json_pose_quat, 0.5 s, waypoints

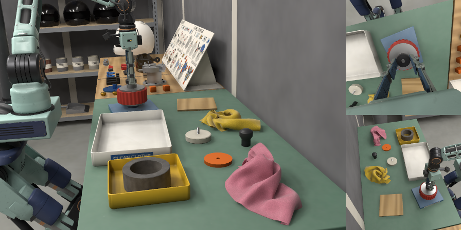R 389 131 141, 0 0 -100, -8 100 0, 43. Base. Camera 378 -1388 480, 11 94 -31, 99 -12 -4
{"arm": {"position": [0.389, 0.131, 0.141], "rotation": [0.002, 0.042, -0.999, -0.002], "gripper": 0.043}, "base": [0.000, 0.000, 0.000]}

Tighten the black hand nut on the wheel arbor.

{"arm": {"rotation": [0.003, 0.400, -0.917, -0.001], "gripper": 0.055}}
